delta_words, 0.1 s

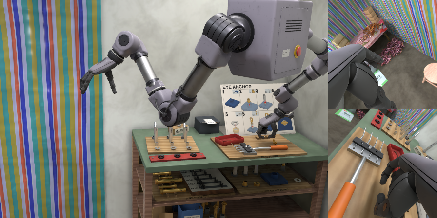R 550 651 1739, 0 100 0, -100 0 0, 9, tips 16 29 108, 22 61 109, 5 44 73, -11 40 66, -27 37 59. L -243 322 1351, -4 100 3, 100 4 7, 96, tips 15 12 123, 26 -105 124, 5 -106 125, -16 -106 122, -40 -102 103. Base. Camera 704, 1 28 96, 100 -3 0

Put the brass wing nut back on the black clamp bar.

R right 32 down 4 away 20 ccw 1 close 1t500501501i500502501m500500501r500500501l500500500 L right 0 B500500500
